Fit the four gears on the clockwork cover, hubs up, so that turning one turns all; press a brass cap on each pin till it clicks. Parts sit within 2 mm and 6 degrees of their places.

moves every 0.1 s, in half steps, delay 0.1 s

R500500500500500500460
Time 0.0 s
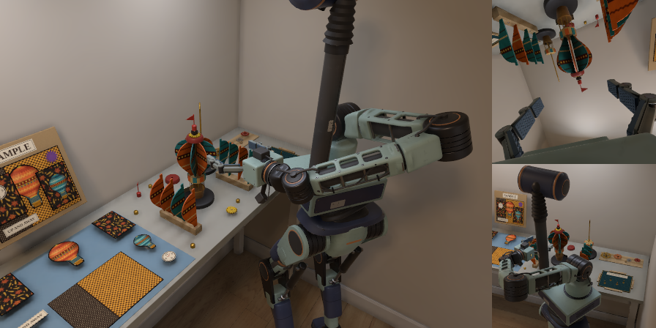C531 R491632484439511578421502438138e615591434

R507494492496500501460
R518486479488500504460
R529476463480502508460
R541464448475502513460
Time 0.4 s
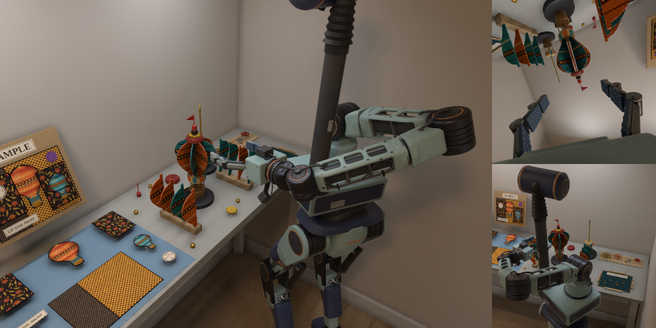C531 R494630481439515577421496438111e617589436

R549456443470502515460
R553452442467502516460
R553450442467502516460e545476549
R553450444469502517464
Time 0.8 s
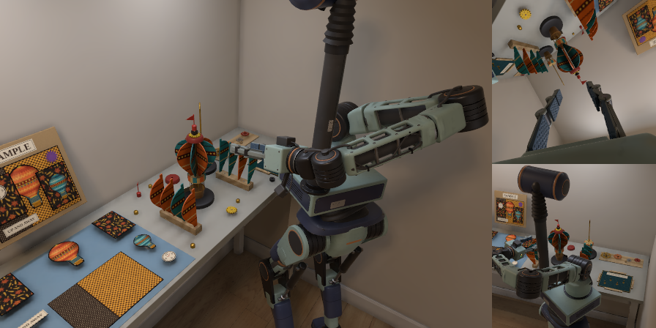C531 R504620468437526573423473443053e626580447

R554446446467500516500
R553446450467500516500
R553446455468500514500
R552444458468500513500
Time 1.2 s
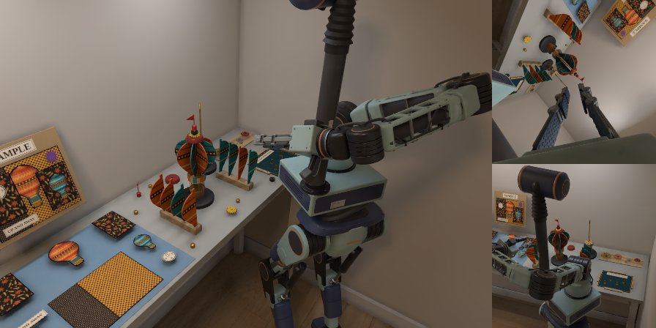C531 R516608457433536565427450452024e636575458

R551442462466500512500
R549444468465498511500e526496542
R546442471465498509500
R547440474465498509500
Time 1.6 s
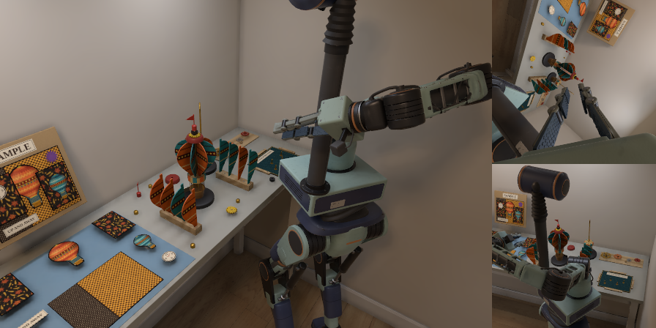C531 R528596449428546553433433467024e642573469

R546440477465498509500
R546438482465498509500
R547438486466500507500
R549436487466500507500
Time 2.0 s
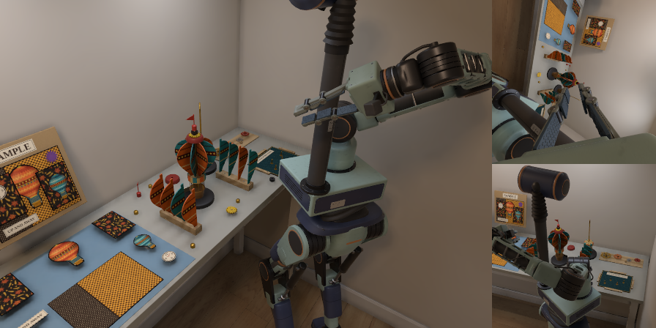C531 R538582444424553538438423486024e646571479

R552436490465502509500
R558434496466502512500
R565436503466502512500
R570436507466504512500
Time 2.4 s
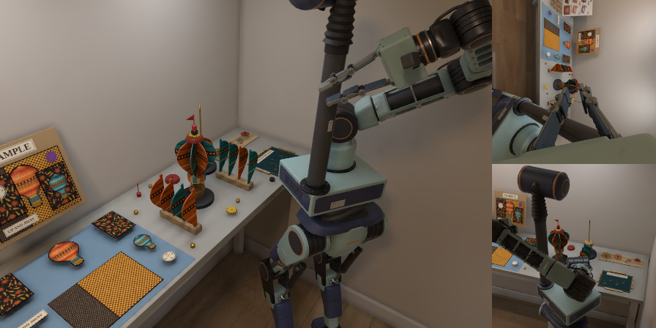C531 R551567442420556523444417507024e650571488

R572438512466506512500
R572442518466508512500e521528520
R573444529466508512500e521530520
R568450536467510510500
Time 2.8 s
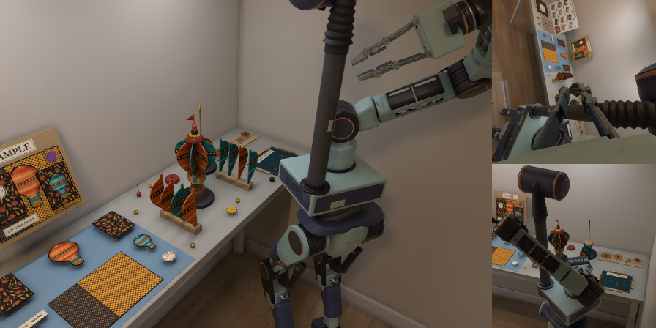C531 R567554446416553512453418532024e655576494

R561456546467512510500
R551460555468514508500
R540466564470518507500
R524470572471520505500
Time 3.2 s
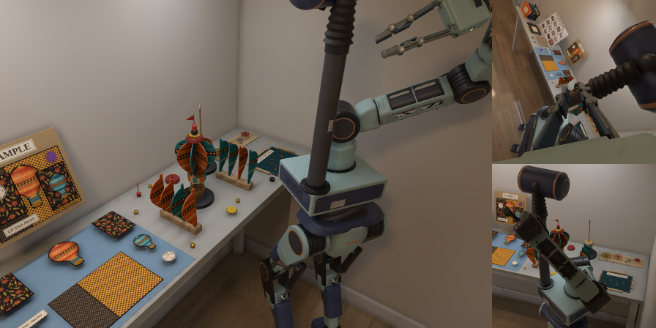C531 R580545457413549506462426555024e658581500

R509476579472522503500
R493484589473526499500
R479490592475528498500
R471498592478528497500
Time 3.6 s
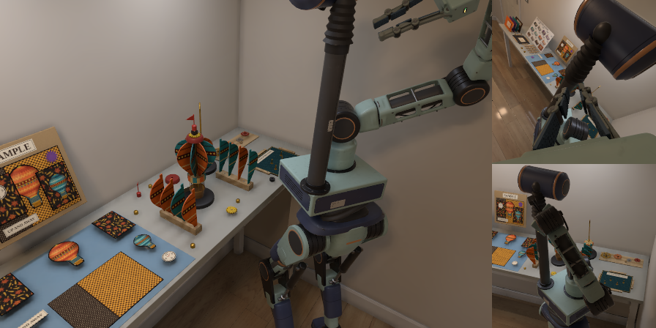C531 R581540475414549510474440576024e660584502

R465504598479530495500
R462510599481530494500
R461516597484530492500
R459522596484530490500
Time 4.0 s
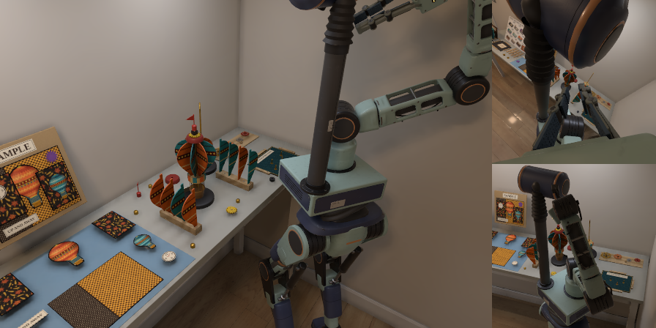C531 R574541497419555519490455589024e660583502

R460528594484528490500
R461534597486528491500
R464538595488528492500
R464542593488528492500e492486493
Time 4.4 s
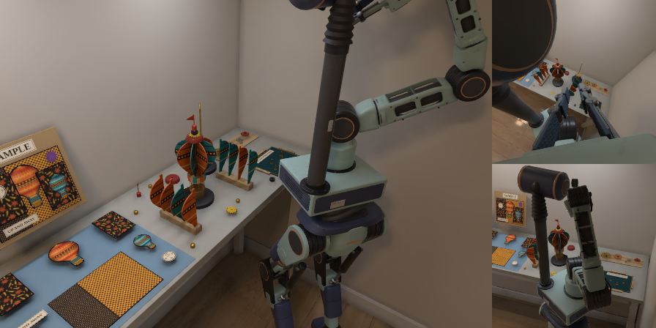C531 R566548518428564527506467594024e658580501

R467542592489528494500e493486496
R467544592491528497500e492486493
R467542590489528501500
R466540594490528505500
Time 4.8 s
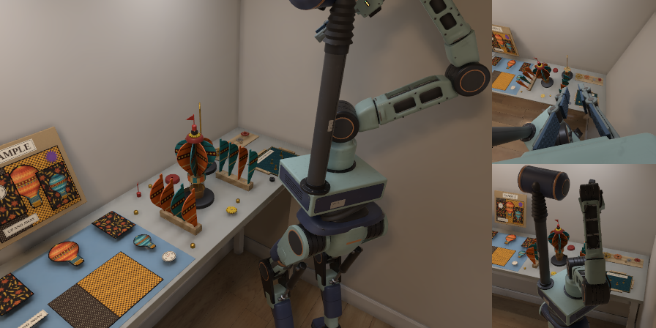C531 R558557538437570534524475594024e656577500

R465534598492530510500
R465532598494532513500e487482483
R468530595497532514500e484480484
R473526592499530515500e484478480
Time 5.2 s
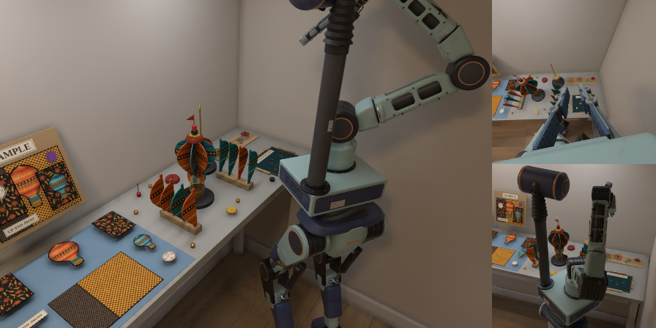C531 R551565559440568542545485588024e654573498

R482522578500526513500e482478479
R489518558502520507500e487484483
R494510532503512503500
R498504512
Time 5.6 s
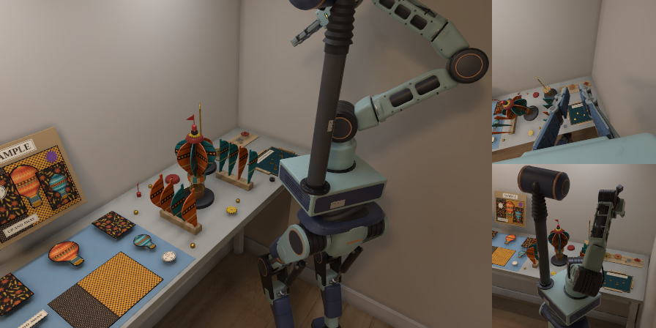C531 R548570574444565552561489579024e650568495

hold
hold
hold
B496502505
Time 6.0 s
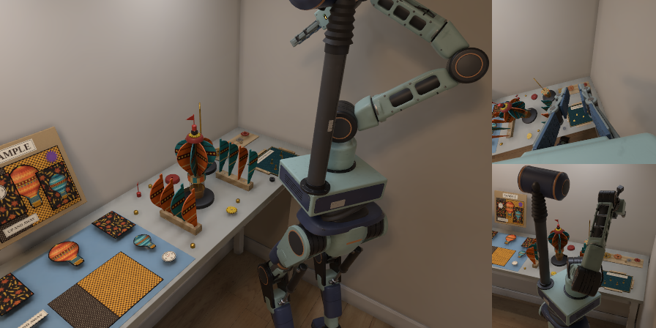C531 R548570575444564553561489578024e650568494

B486507518
B472513536
B460519551
B452522559
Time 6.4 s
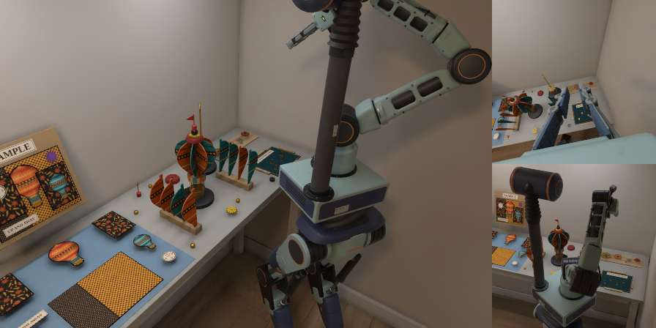C531 R542570564440564548555489583024e650568491

B449523564
B449522564
B455520557
B466515542
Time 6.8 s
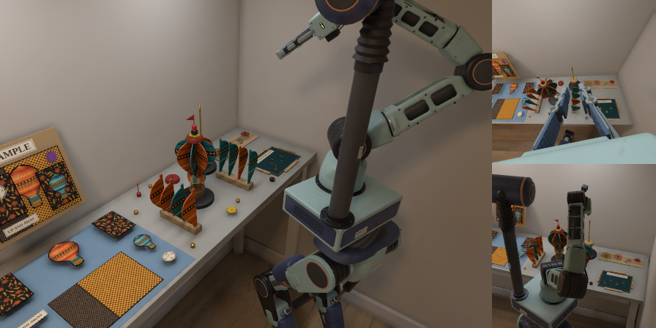C531 R531570530432564536539489592024e651568481

B479510527
B492504511
hold
hold
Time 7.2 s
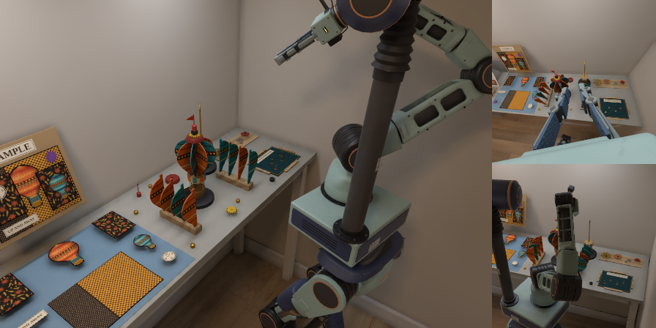C531 R529570518430564532532489594024e652568475

hold
hold
hold
R497502501
R488516511501506496500
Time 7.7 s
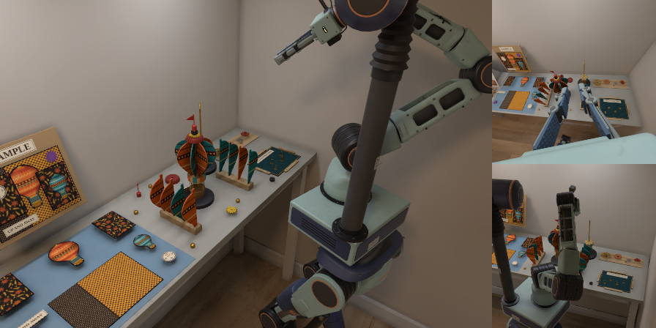C531 R529570519430564532532489594024e652568476

R475536523503514492500
R460554537506524489500
R454568550506530487500
R451576557505530485500e417416464
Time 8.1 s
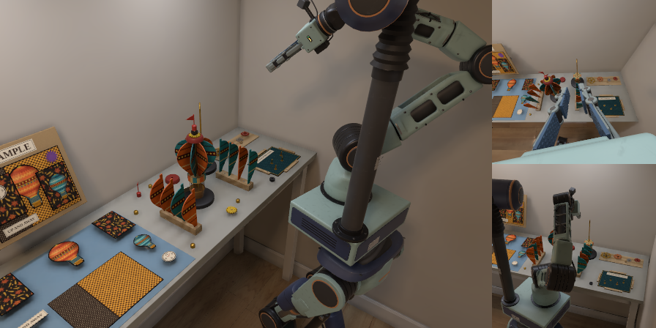C531 R523579526439567542544484589024e647560471

R456576563505528485500e403416474
R459576571503526486500e392422483
R463576572500524487500e384428495
R466574575498522489500e378438505
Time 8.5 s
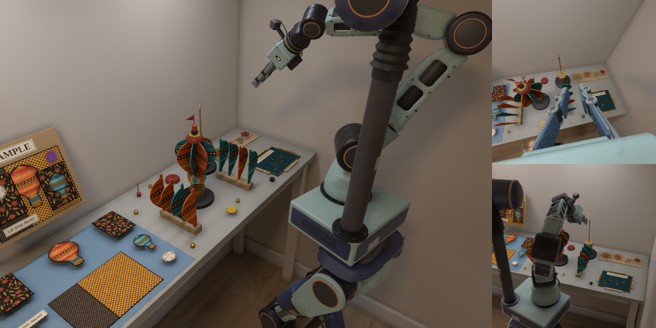C531 R513596540457572554558477578024e626542465

R470574576498520489500e370446515
R472576577496520488500e363458524
R470574576496518488500e360470529
R472572577496518488500
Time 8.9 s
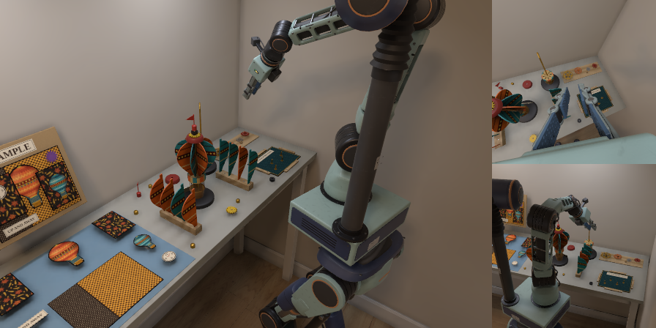C531 R506612557473578557567473569024e597530469

R473572575495518490500
R473576575496516492500
R475580574496512494500
R477582575494512498500
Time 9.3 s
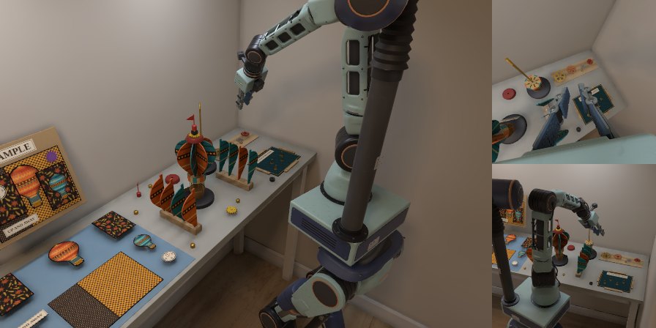C531 R500629573486582556573470561024e566529476

R478578573495510503500
R478578573494508506500
R478580573491506508500
R478580573490504509500
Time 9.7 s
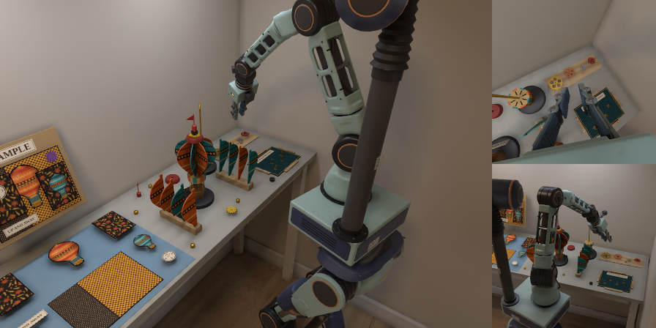C531 R496647589489585552578475557024e543537489

R478582573491504514500
R477584568492504516500
R474582565494502519500
R471582562493502521500
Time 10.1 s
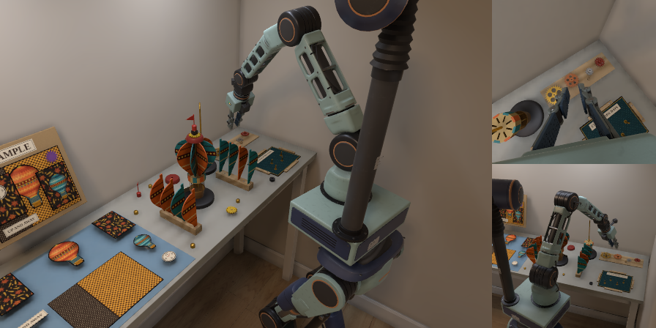C531 R491665604483587546582486556024e537549509

R471578554496504520500
R476562539497502516500
R482540523498500512500
R491518514
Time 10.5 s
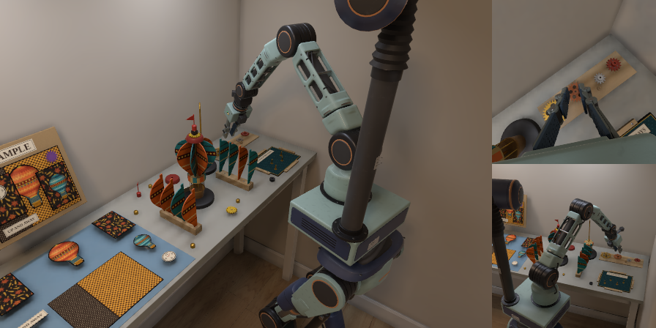C531 R486681615474586543584498555024e538562527

R495504503501500503500
hold
R500500500
R501502503
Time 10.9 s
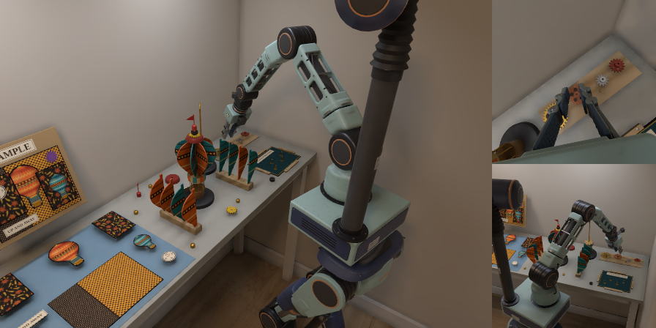C531 R485682616472586544584499555024e539564530

R500512500
R500522500501500503500
R500526500
R502522501502500501500
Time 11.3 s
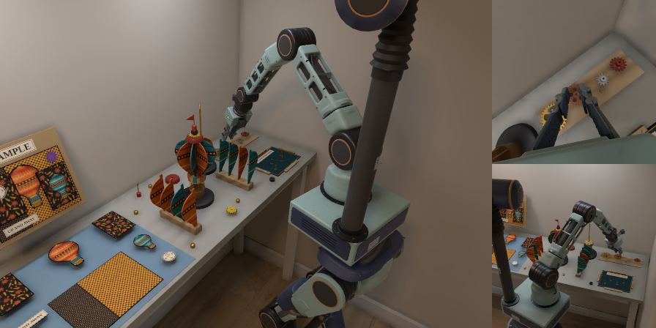C531 R486686616471585544584500555024e539565531

R500518500502500501500
R500518500
hold
R500502500
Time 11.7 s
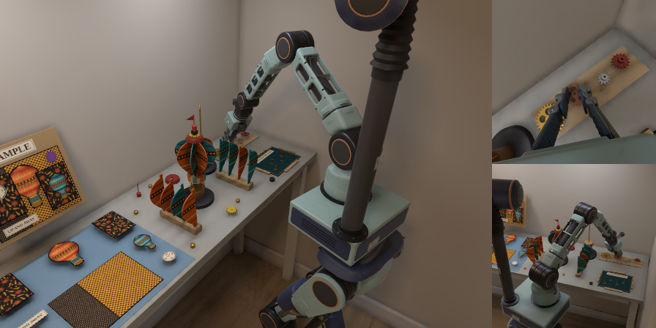C531 R486690616471585545584500555024e539568533

R500500500500500500490
R500500500500500500476
hold
hold
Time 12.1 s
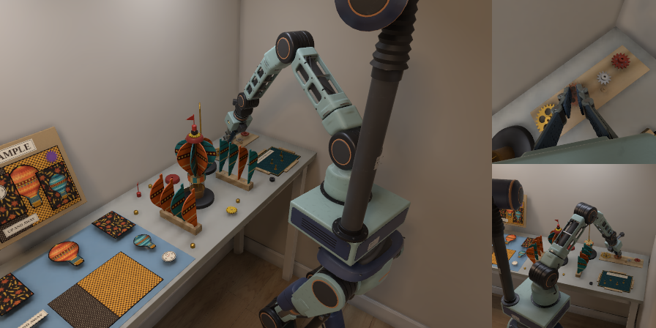C531 R486690616471585545584500555013e539568533

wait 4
R499500502
hold
hold
R500488500
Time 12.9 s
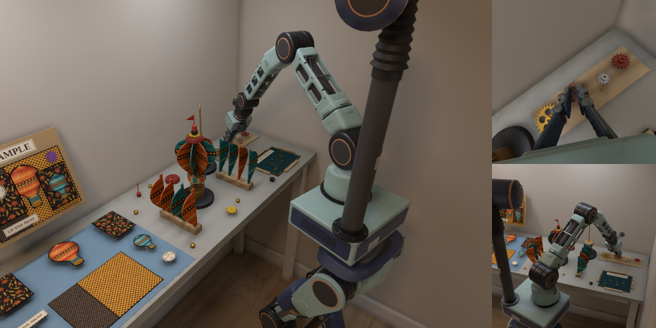C531 R486689616471585545584500555013e539568533

R502474501
R504464499500502500500
R509464497500504500500
R524470491500506500500
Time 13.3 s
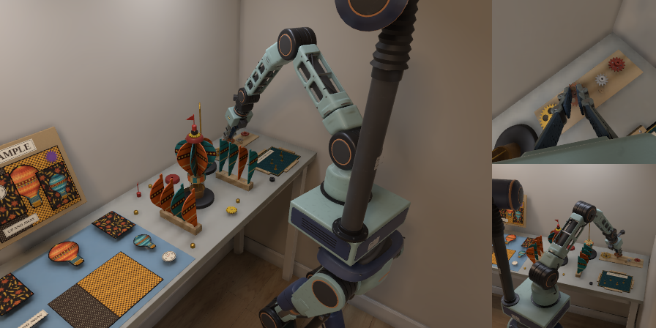C531 R486684616471585545584500554013e540565531

R543480485500508500500
R565490482500510500500
R584498477500512500500
R595502475498512499500
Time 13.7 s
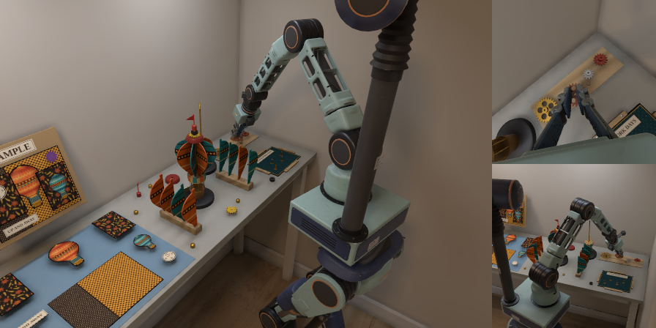C531 R497680613474584547588500548013e543558527

R598502472498514499500
R598502472498514499500
R599500470499514497500
R599498470499514497500
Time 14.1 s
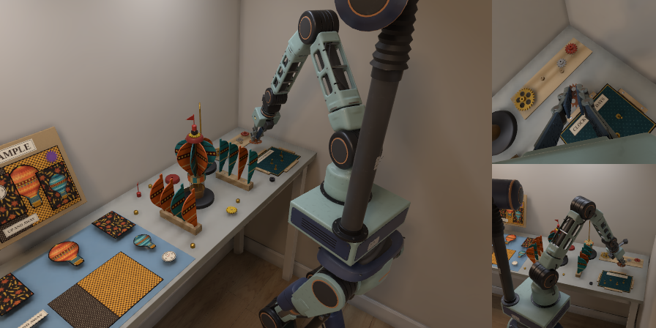C531 R519680606479585549592500539013e553551524

R596496471500514500500
R584498476500512500500
R572504480498510499500
R551516486498510499500
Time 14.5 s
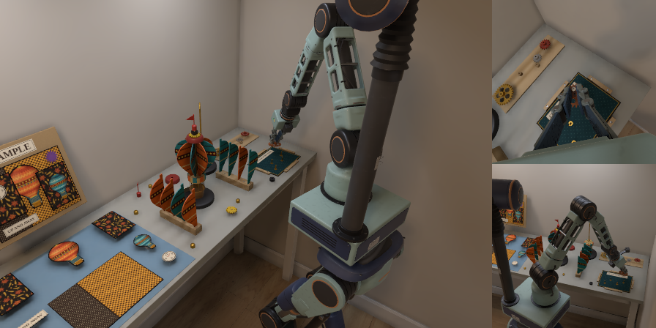C531 R539680600484584551595500530013e563546521

R530526491500508500500
R516528495
R504520499501502498500
R500510500
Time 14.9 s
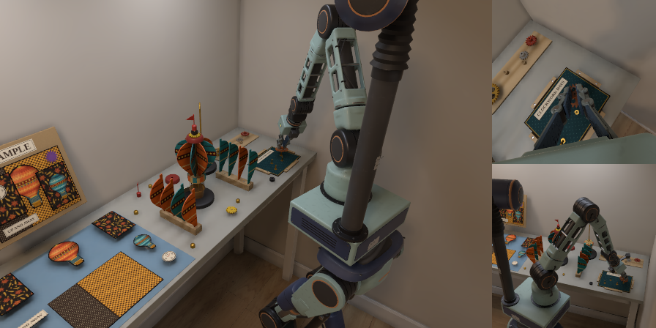C531 R545685598486585551597500525013e565547523

hold
hold
R500500500504500501500
R500502500509500503500
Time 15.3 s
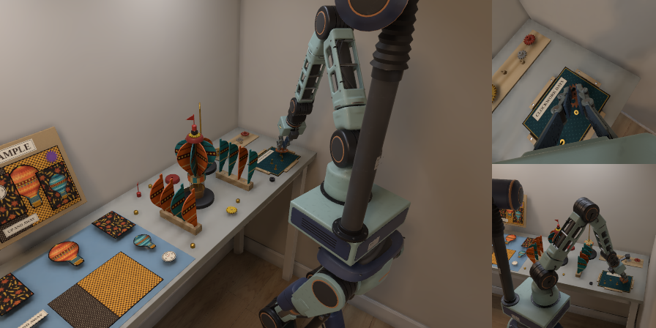C531 R545686598487584552597500525013e564548524

R501504498516500503500
R501504498518500504500
R501504498514500503500
R500502500510500501500
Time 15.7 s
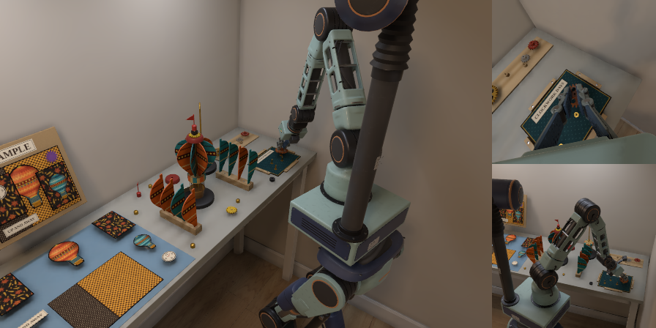C531 R545686598485578561597499525013e564549526

hold
hold
hold
R500502500
R500504500
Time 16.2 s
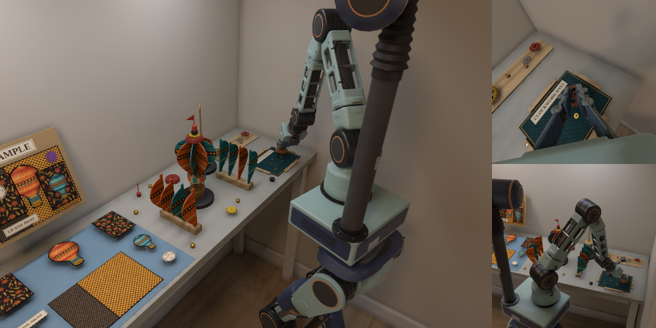C531 R545687598485576563597499525013e563550527

R500506500
R500506500
R500508500
R500508500
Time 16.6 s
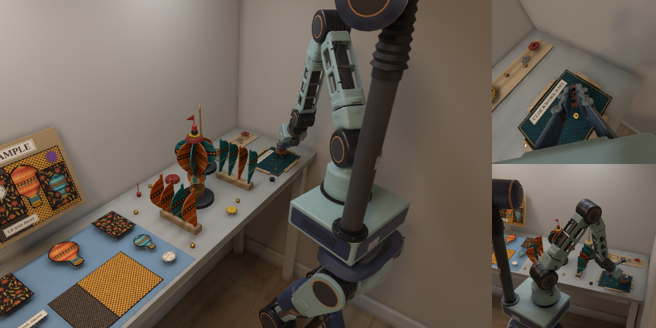C531 R545688598485576563597499525013e563551527

R500510500
R500510500
R500510500
R500510500
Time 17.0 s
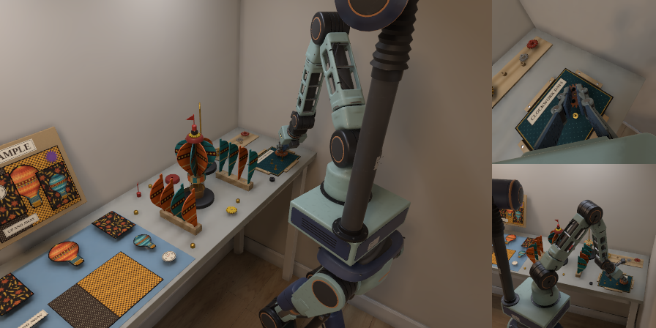C531 R545690598485576563597499525013e562553529

R500510500
R500510500
R500506500
hold
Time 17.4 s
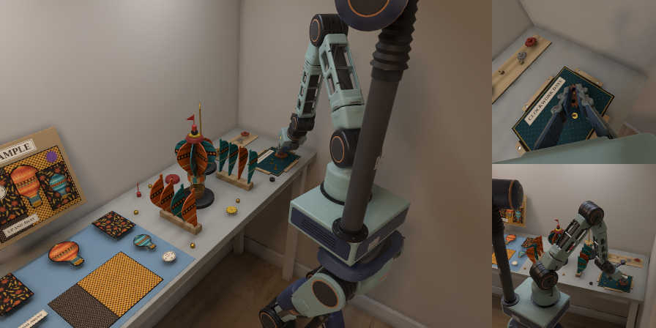C531 R545692598485576563597499525013e562555531

R500500500
hold
hold
R500500500500500500511
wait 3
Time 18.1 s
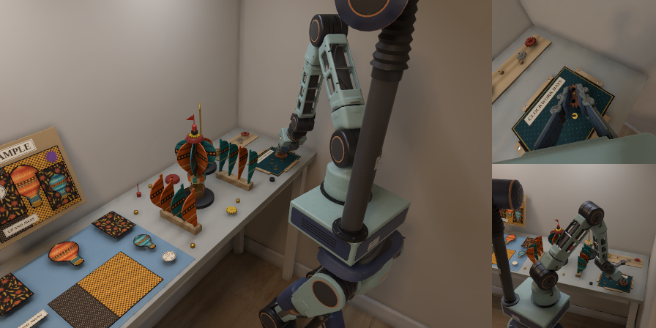C531 R545692598485576563597499525020e562555531

hold
hold
R500484500
R497466503498498499500
R489458513498496499500
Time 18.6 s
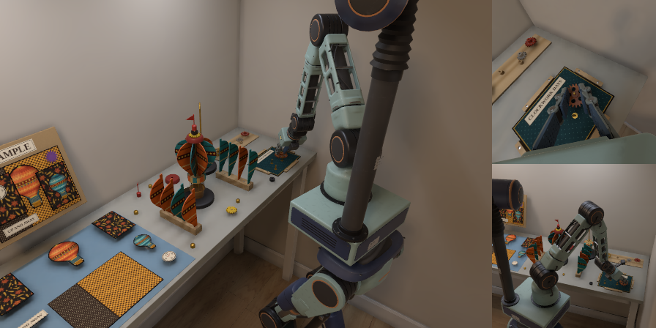C531 R545691598485576563597499525024e562554530

R479460525498492499500
R466472539496490499500
R452484554494490498500
R440492566494490498500
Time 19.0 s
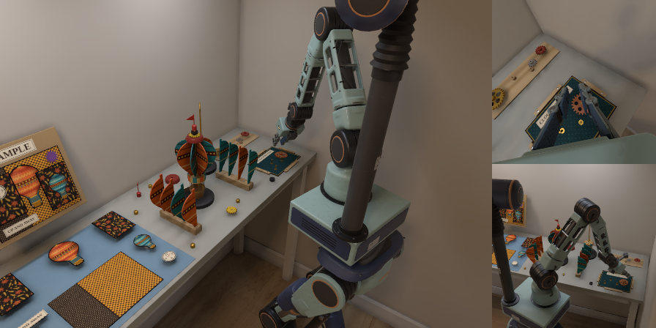C531 R540683603482577561595499530024e564549525

R436496571494488498500
R435496573494486498500
R437494574496486499500
R435494573496486499500
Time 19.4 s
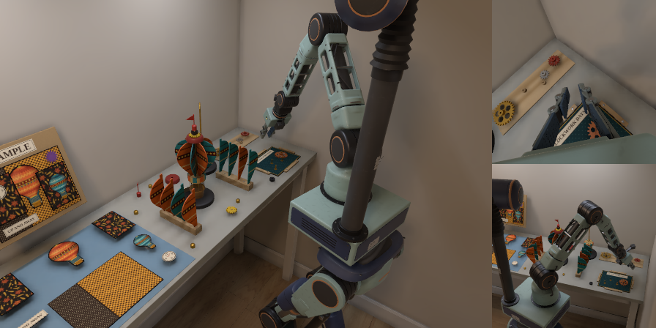C531 R527681619478581555592498539024e561555531

R435492573496486499500
R438488572496488499500
R445488564496488499500
R454496550498490499500
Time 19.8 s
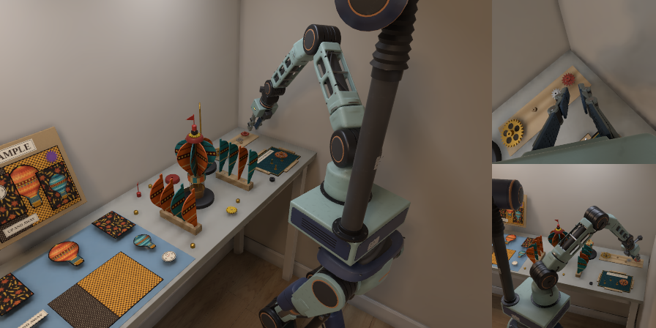C531 R513680635475583549588499548024e559565539

R466508539497492501500
R480520523497492501500
R492526510
R497518503
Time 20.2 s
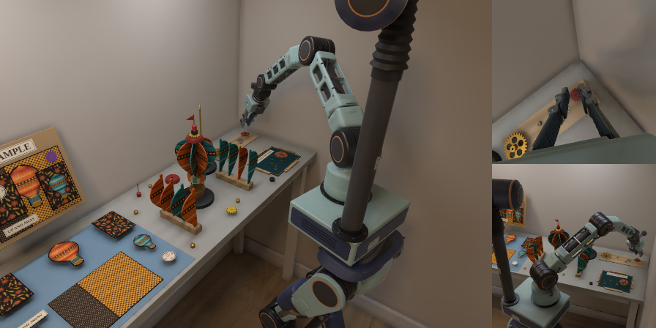C531 R505681644472585545584500554024e558575546

hold
R500500500
hold
R502502501
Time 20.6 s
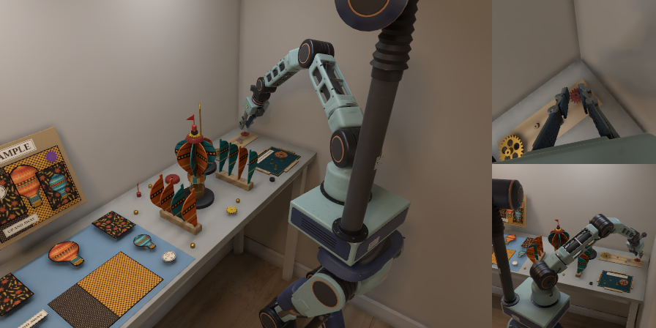C531 R505683644471585545584500554024e558577547

R503514499500498500500
R503526499
R501530498
R500522500
